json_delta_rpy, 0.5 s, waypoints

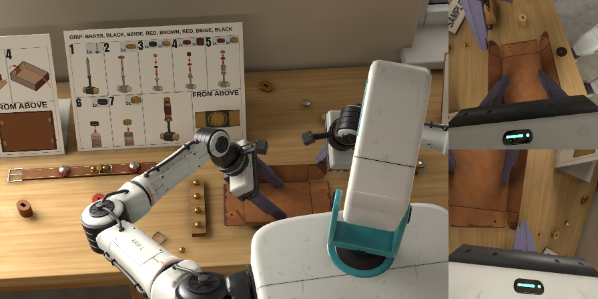R 569 -90 36, 38 9 -92, 92 -11 37, 0. L 481 32 20, -7 -57 -82, -99 12 0, 82. Base. Camera -490 271 1407, 63 -7 -77, -14 -99 -2

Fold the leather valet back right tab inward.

{"right": {"position": {"x": -47.5, "y": 12.3, "z": -11.6}, "rotation": {"roll": 1.6, "pitch": 9.4, "yaw": -0.2}, "grip": 0.01}, "left": {"position": {"x": 0.1, "y": 0.2, "z": -5.0}, "rotation": {"roll": 0.4, "pitch": 0.2, "yaw": 0.1}}}
